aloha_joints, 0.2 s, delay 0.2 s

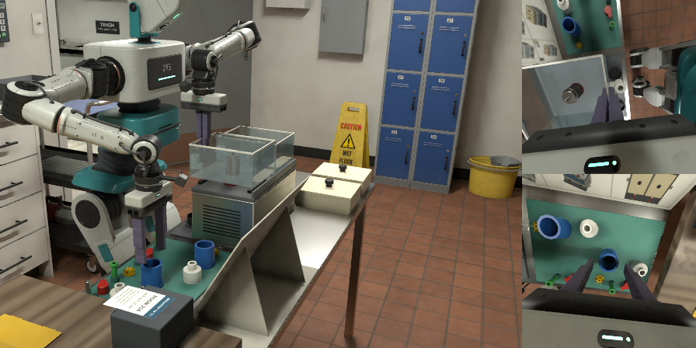R joints 82 83 -100 102 85 -72 21, 382 -469 94, 0 0 -100, -2 -100 0, 73. L joints 112 -5 -99 93 112 -78 3, 334 -102 258, 0 -1 -100, -100 2 0, 3. Torso joints 360. Base. Camera 1041 -1440 687, -34 88 -32, 93 37 3
[1.955, -0.084, -1.732, 1.630, 1.947, -1.361, 0.052, 0.02, 1.424, 1.448, -1.746, 1.781, 1.479, -1.260, 0.367, 0.57, 0.360, 0.000, 0.000, 0.000]

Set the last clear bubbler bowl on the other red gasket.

[1.937, -0.090, -1.756, 1.650, 1.912, -1.333, 0.075, 0.00, 1.424, 1.448, -1.746, 1.782, 1.479, -1.261, 0.368, 0.57, 0.359, 0.000, 0.000, 0.000]
